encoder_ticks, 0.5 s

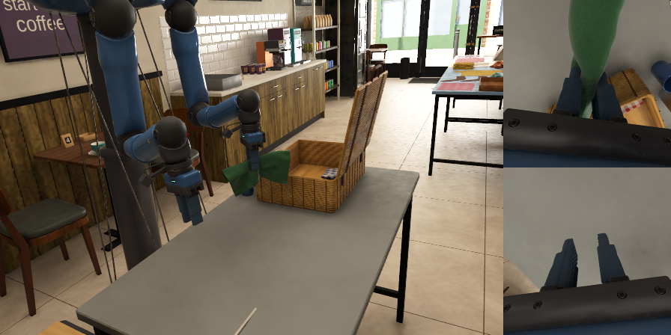R joints 39 -12 125 3 -105 -98, 316 -396 1011, 13 -5 -99, -85 50 -14, 29. L joints -36 2 110 0 -112 70, 370 4 1004, 0 0 -100, -56 83 0, 19. Torso joints 841. Base. Camera 714 -1187 1451, -26 90 -34, 96 25 -7
2497,1909,3470,2081,853,932,29,1638,2073,3295,2048,775,2845,19,841,0,0,2048

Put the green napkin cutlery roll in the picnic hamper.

2497,1909,3470,2081,853,932,29,1717,2086,3293,2047,766,2600,12,841,0,0,2048
